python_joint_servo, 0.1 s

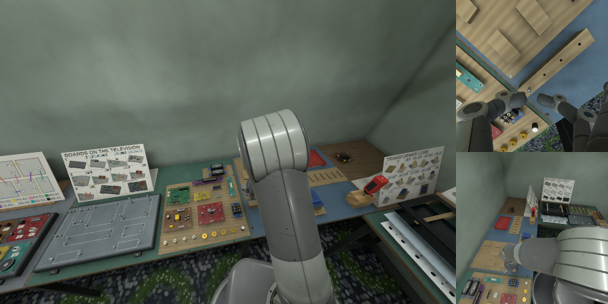R joints -46 29 -34 125 19 38 94, 474 114 72, 1 -1 -100, -41 -91 0, 16, tips 0 -21 158, 30 124 157, 0 18 160, -30 125 157. Torso joints 755. Base. Camera 21 174 824, 72 14 -68, 20 -98 0
arm.servo_j([-0.805, 0.508, -0.602, 2.189, 0.338, 0.669, 1.648])
arm.gripper.move(0.016)
arm.move_thumb(0.000, -0.021, 0.158)
arm.move_index(0.030, 0.124, 0.157)
arm.move_middle(0.000, 0.018, 0.160)
arm.move_ring(-0.030, 0.125, 0.157)
torso.move(0.755)
base.move(0.000, 0.000, 0.000)

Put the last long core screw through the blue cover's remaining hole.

arm.servo_j([-0.805, 0.517, -0.593, 2.192, 0.365, 0.658, 1.664])
arm.move_middle(0.000, 0.019, 0.160)
base.move(0.000, 0.000, 0.001)
